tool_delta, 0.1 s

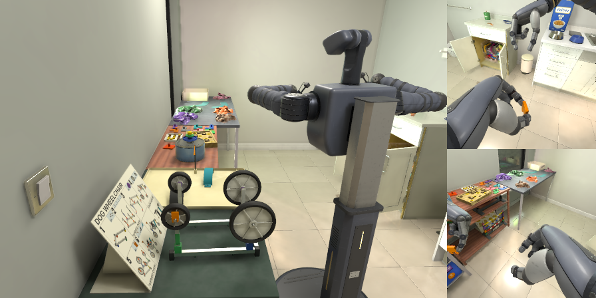R 723 354 1719, -47 87 -16, -32 1 95, 16, tips 15 25 125, 15 69 126, 6 43 74, -10 40 66, -22 39 60. L 553 405 1651, 39 77 -50, -78 0 -63, 9, tips 15 -30 124, 15 -62 125, 7 -45 62, -10 -43 56, -22 -42 51. Base. Camera 1523, 0 35 94, 100 -1 0

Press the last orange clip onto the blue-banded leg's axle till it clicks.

R501497499500500500500t500500500i500500500m500499500r500500500l500500500 L503501501500500500491t502482494i503518494m500500500r500500500l500500500 B448500500
